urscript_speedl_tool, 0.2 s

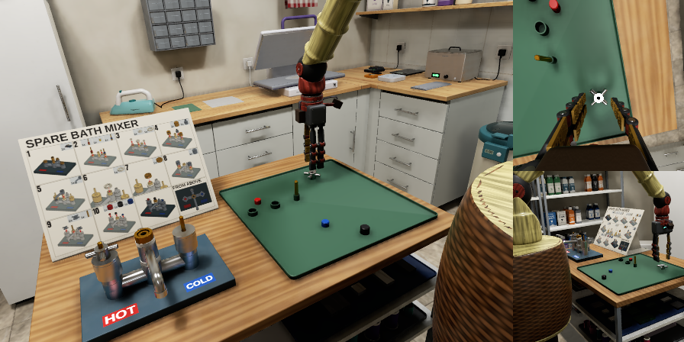R 143 414 945, 0 100 0, -26 0 97, 52. Base. Camera 486, -3 42 91, 100 7 0

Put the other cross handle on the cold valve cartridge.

speedl(in_tool([0.002, -0.001, 0.000, 0.01, 0.00, 0.00]), a=5)
rq_move(154)
set_base([0.000, 0.000, 0.00])
